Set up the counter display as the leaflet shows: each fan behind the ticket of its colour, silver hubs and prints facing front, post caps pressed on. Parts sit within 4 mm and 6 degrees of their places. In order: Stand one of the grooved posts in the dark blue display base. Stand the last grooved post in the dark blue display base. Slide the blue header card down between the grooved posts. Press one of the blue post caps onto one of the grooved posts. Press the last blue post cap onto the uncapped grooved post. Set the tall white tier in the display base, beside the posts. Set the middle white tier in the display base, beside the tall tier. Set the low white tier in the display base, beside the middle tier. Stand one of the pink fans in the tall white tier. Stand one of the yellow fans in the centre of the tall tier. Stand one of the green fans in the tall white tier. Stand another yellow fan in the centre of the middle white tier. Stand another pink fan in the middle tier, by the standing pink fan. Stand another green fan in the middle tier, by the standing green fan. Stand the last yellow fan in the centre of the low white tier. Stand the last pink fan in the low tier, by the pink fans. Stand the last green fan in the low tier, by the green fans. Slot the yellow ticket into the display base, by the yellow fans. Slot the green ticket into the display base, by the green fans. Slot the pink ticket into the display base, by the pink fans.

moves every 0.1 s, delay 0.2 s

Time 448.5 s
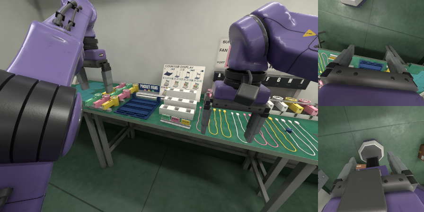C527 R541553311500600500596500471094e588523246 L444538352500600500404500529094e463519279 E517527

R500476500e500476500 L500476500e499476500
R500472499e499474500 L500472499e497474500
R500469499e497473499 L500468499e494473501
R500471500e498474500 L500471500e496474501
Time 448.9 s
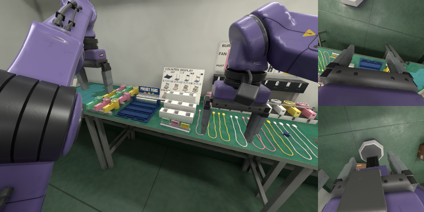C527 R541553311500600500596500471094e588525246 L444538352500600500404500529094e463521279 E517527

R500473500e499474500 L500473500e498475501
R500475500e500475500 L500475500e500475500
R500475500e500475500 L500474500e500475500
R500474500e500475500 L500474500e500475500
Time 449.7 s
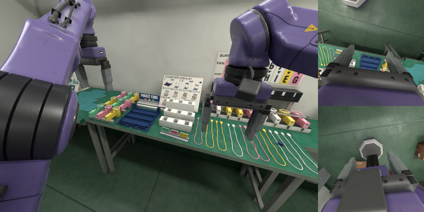C527 R541551311500600500596500471094e587523246 L444536352500600500404500529094e462519279 E517527

R500475500e501474500 L500475500e501474500
R500474500e500474500 L500473500e500474500
R500475500e500474500 L500474500e500474500
R500473500e499474500 L500473500e499474500
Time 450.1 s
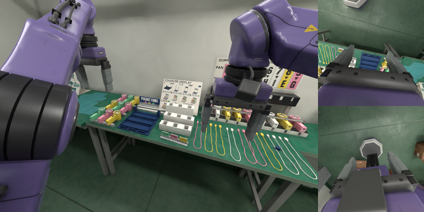C527 R541551311500600500596500471094e587524246 L444537352500600500404500529094e461520279 E517527

R500474499e500474500 L500474499e500474499
R500474499e500474500 L500475499e501474499
R500475499e501475500 L500476500e501475499
R500474500e500475500 L500474500e500475500
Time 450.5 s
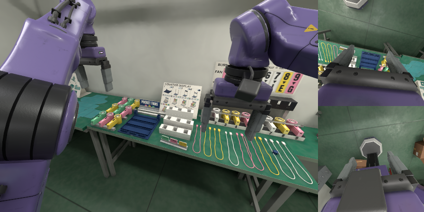C527 R541551311500600500596500471094e587524246 L444536352500600500404500529094e461520279 E517527

R500475500e500475500 L500474500e500475500
R500475500e500475500 L500475500e501475500
R500475500e500475500 L500475500e500475500
R500475500e500475500 L500475500e500475500
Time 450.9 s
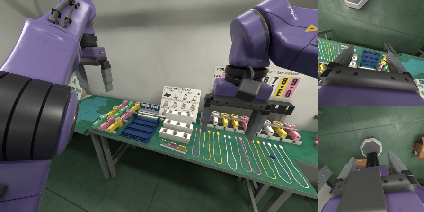C527 R541551311500600500596500471094e587523246 L444536352500600500404500529094e461519279 E517527

R500475500e500475500 L500474500e500475500
R500475500e500475500 L500474500e500474500
R500474500e500474500 L500475500e500474500
R500475500e500474500 L500475500e501474499
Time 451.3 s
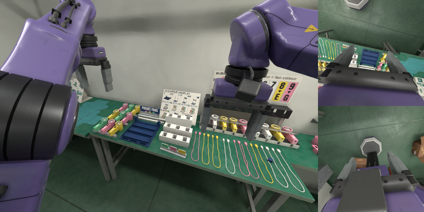C527 R541551311500600500596500471094e587524246 L444536352500600500404500529094e461520279 E517527

R500474500e500474500 L500475499e501474500
R500474500e500474500 L500474500e500474500
R500473500e500474500 L500473500e499474500
R500474500e500474500 L500473500e499474500
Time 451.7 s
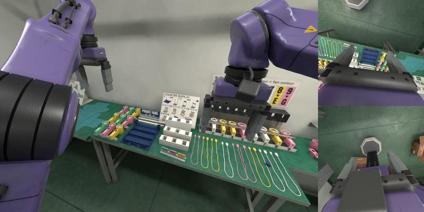C527 R541551311500600500596500471094e587524246 L444537352500600500404500529094e462520279 E517527

R500474500e500474500 L500474500e500474500
R500475499e501474500 L500475500e501474500
R500476499e502475500 L500476500e503474499
R500479500e503476501 L500479499e505475499
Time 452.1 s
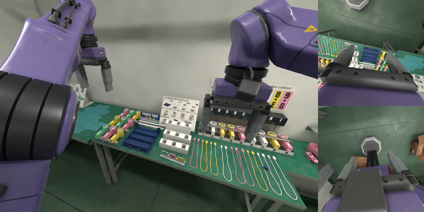C527 R541551311500600500596500471094e587524246 L444537352500600500404500529094e461520279 E517527

R500483500e503480501 L500483499e505479499
R500487500e502485500 L500488500e503485499
R500492500e501491500 L500492500e501491500
hold
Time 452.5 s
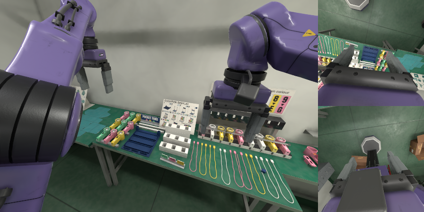C527 R541553311500600500596500471094e588524246 L444538352500600500404500529094e463519279 E517527

hold
hold
E497504
E485524
E466555
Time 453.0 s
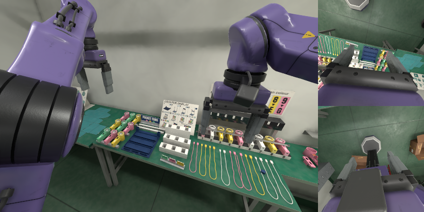C527 R541553311500600500596500471094e589524246 L444538352500600500404500529094e463519279 E517527

E448583
E440595
E447584
E465555
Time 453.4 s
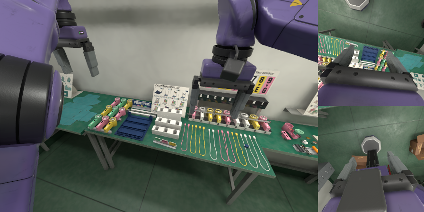C537 R532549316500600500598500482094e586520257 L431534347500600500402500518094e458516276 E511537

hold
hold
hold
hold
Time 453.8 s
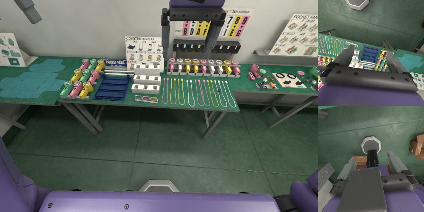C554 R516543324500600500600500500094e579514275 L411529336500600500400500500094e450510271 E500554

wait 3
L501501501500500499500
L503503503501501498500
L506506507502502495500
L509510510503503492500
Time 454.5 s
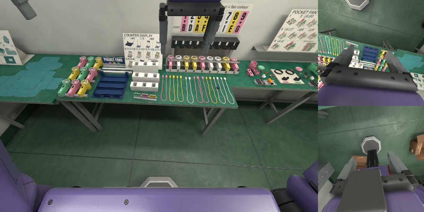C554 R515543324500600500600500500094e579514276 L410529336501600500400501500094e449510271 E500554

L512513513504504489500e493498499
L516516516505505487500e492498498
L521517520507506484500e490497497
L527519522508507481500e489498498
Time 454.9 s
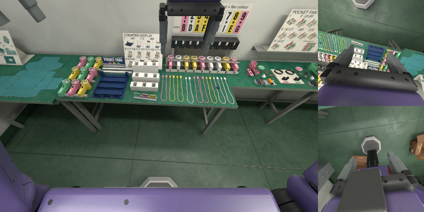C554 R515543324500600500600500500094e579514276 L414533340513599504401512505094e448509271 E500554

L532518524509507479500e488497497
L538518526510507477500e487497497
L543516527511507475500e486497497
L548513527512506473500e484497496
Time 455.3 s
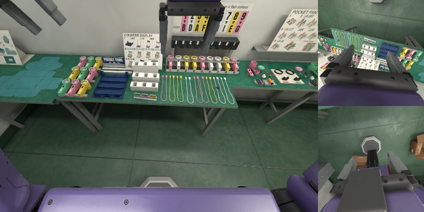C554 R515543324500600500600500500094e579514276 L425540348537592512408535515094e444508270 E500554

L552512524512506472500e483498496
L553521515510509473500e481498496
L545548491502518481500e480501501
L524584452490533493500e480505508
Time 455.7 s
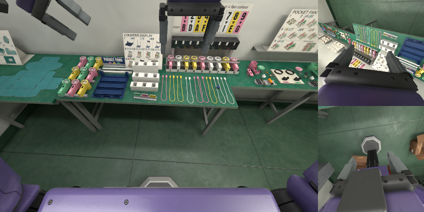C554 R515543324500600500600500500094e579514276 L440544356562576518422557527094e440508269 E500554

L496606413480549504500
L468606384472559506500
L452588376470558499500e471516521
L462562404477539488500e457517514
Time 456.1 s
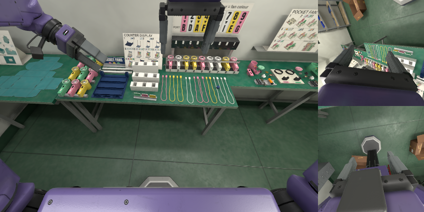C554 R515543324500600500600500500094e579514276 L445578333565570472447569549094e431510273 E500554

L486539451489510480500e445518505
L509524494499486478500e440520496
L519516518502472479500e438522489
L522510529502467479500e438526485
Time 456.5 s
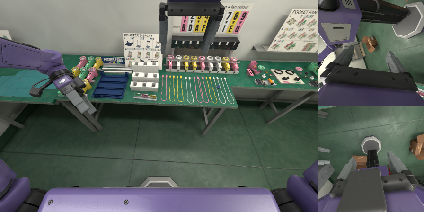C554 R515543324500600500600500500094e579514276 L438595310567550445474585546094e414516276 E500554

L519506535500465479500e439531481
L515502538499464479500e441536478
L509500540497463479500e444542475
L503498541495463479500e448546472
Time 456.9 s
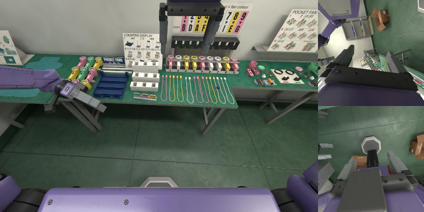C554 R515543324500600500600500500094e579514276 L445598321593529478480591537094e393527270 E500554

L497498542493463479500e452552470
L492498542491464478500e457556467
L487499541488464478500e463561466
L482501538486465478500e470564464
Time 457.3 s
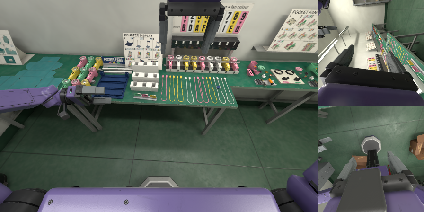C554 R515543324500600500600500500094e579514276 L446598334599507514489596525094e380539263 E500554

L478503536485467478500e476567462
L476500535486467478500e483568463
L473494536489466481500e491568464
L469487533491465487500e498563464
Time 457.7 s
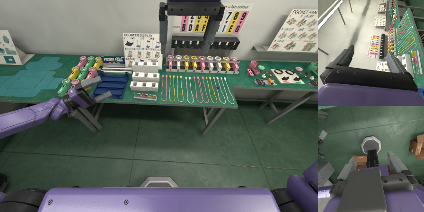C554 R515543324500600500600500500094e579514276 L440598348584488553509599509094e368561251 E500554

L466484525491468493500e503557463
L464487513489473499500e507549462
L466494500487480504500e510541463
L472504491483488508500e511530468
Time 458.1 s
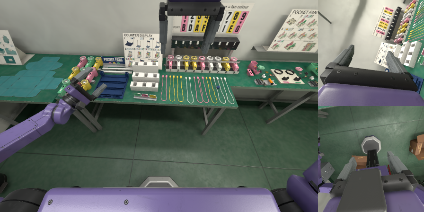C554 R515543324500600500600500500094e579514276 L429593358554485583522597504094e366582239 E500554

L481515486479494511500e507517475
L490525484475499513500e504507485
L494531483473501514500e500497492
L494533482471502515500e498492500
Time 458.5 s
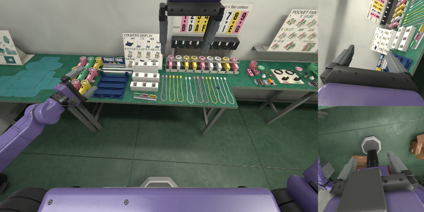C554 R515543324500600500600500500094e579514276 L420595356542508591513598485094e369594228 E500554

L493533478470501515500
L490530475471500514500
L488527471472499514500
L487523469473498513500
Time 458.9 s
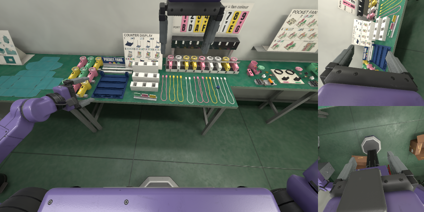C554 R515543324500600500600500500094e579514276 L417607349538545581496588453094e369592226 E500554

L486519468473497512500
L486515467474496511500
L486511466476495510500
L487507466477495509500
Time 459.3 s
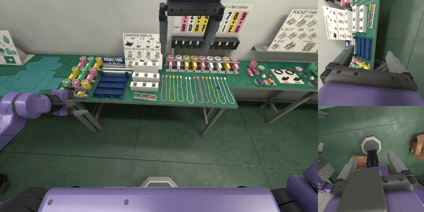C554 R515543324500600500600500500094e579514276 L412615336526576559485564425094e368587226 E500554

L488505466479494508500
L489502467480494508500
L491500468481494507500
L493497470482494506500
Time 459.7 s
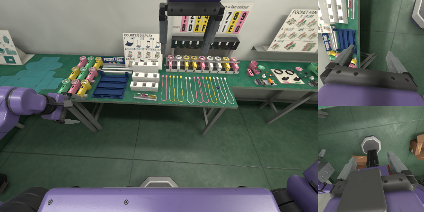C554 R515543324500600500600500500094e579514276 L408617326516590541485544411094e367584227 E500554

L494496471484494505500
L495496473486494505500
L497495476487494504500
L498495478488494503500
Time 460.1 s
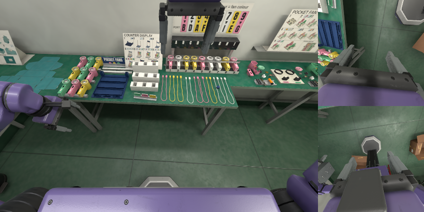C554 R515543324500600500600500500094e579514276 L405616315507597523489524403094e367582228 E500554

L499494481489494503500
L500495483491495502500
L500495486492496502500
L500496488494497501500
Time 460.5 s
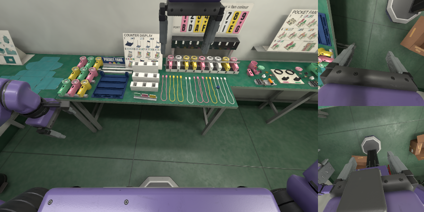C554 R515543324500600500600500500094e579514276 L405614307502600510495510401094e366580229 E500554

L501497491495497501500
L501498493496498501500
L501498496
hold
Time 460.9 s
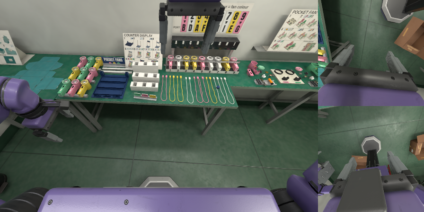C554 R515543324500600500600500500094e579514276 L405613303501600502499502400094e366579230 E500554

L500499499
hold
hold
hold
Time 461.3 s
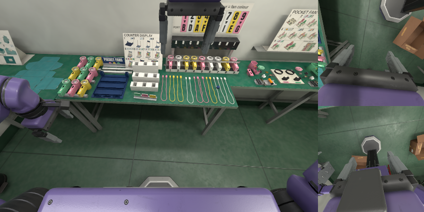C554 R515543324500600500600500500094e579514276 L405612302500600501500501400094e366579230 E500554

hold
R502500500
R506502502500502500500
R514505504500505500500
R524509506499509501500e520509503
R534514508499512501500e529514504
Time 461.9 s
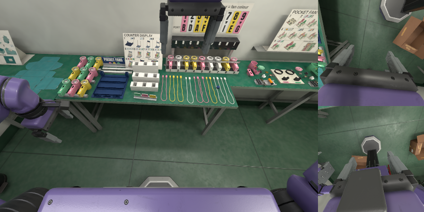C554 R516543325500600500600500499094e581514276 L405612302500600501500501400094e366579230 E500554

R543520510498516501500e537520504
R551526511498519501500e542524501
R557531509498522501500e547530498
R562537506498525500500e551535494
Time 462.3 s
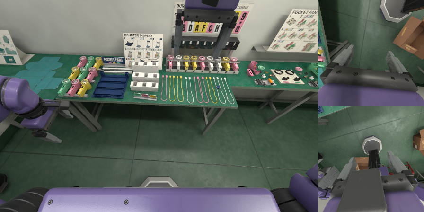C554 R526548327499600499599501486094e589518277 L405612302500600501500501400094e366579230 E500554

R564543502498527500500e553541490
R566549497499529500500e553546484
R565553492499530500500e551550478
R563555487499531499500e547553471
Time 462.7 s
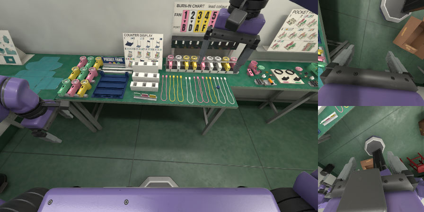C554 R547560330497600498591502458094e606530275 L405612302500600501500501400094e366579230 E500554

R559556481499532499500e541553466
R553556476499532499500e536554460
R547554472499532499500e529551457
R542551469499531498500
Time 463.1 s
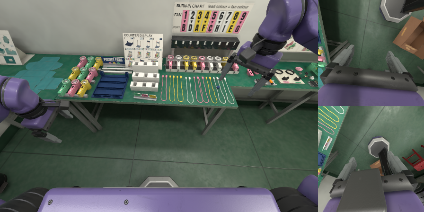C554 R572582325496600498565501424094e627553262 L405612302500600501500501400094e366579230 E500554

R536546468500529498500
R529541468500527498500
R523535469500525498500
R518529472500522498500
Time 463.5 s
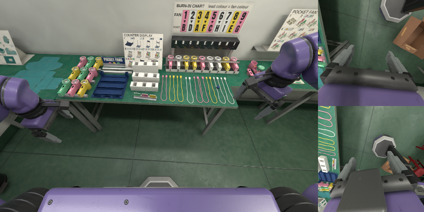C554 R585598316496600499537501407094e633566250 L405612302500600501500501400094e366579230 E500554

R514524476500518498500e500521467
R510518481500514498500e499513473
R507512486500510498500
R504506492
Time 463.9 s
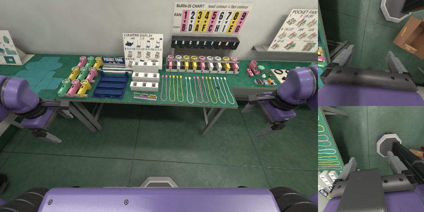C554 R593610305498600501507501400094e634578233 L405612302500600501500501400094e366579230 E500554

hold
hold
hold
B500500502
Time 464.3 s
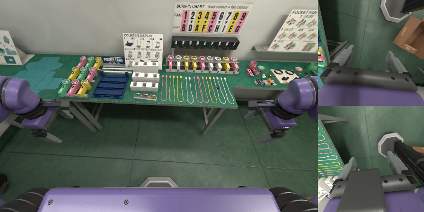C554 R595613302500600501501501400094e634580231 L405613302500600501500501400094e366579230 E500554

B500500511
B500500526
R499500500 B500500542
R498500501 L498501499 B500500554
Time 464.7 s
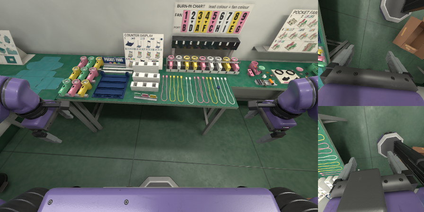C554 R594613302500600501501501400094e633580232 L405613302500600501500501400094e366579228 E500554

B500500564
L499500499500499500500 B500500571
B500500575
R500500500 B500500576
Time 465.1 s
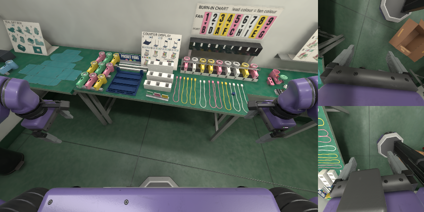C554 R594613303500600501501501400094e634579231 L404613302500600501500501400094e366579229 E500554

B500500573
B500500566
B500500555
B500500543
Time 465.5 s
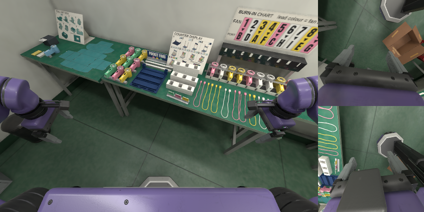C554 R594613303500600501501501400094e633579234 L405613302500600501501501400094e366579226 E500554

R501500499 B500500529
B500500514
R502500499 L501500501500501500500 B503500503
B508500497
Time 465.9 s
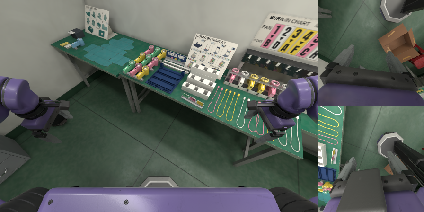C554 R594613303500600501501501400094e634579231 L405613302500600501501501400094e366579230 E500554

B515500495
B523500493
B530500491
B537500489
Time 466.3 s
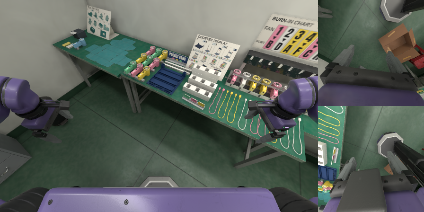C554 R595613303500600501501501400094e633580232 L405613302500600501500501400094e366579231 E500554

B543499488
R500500501 B549499486
B554499486
B559499486
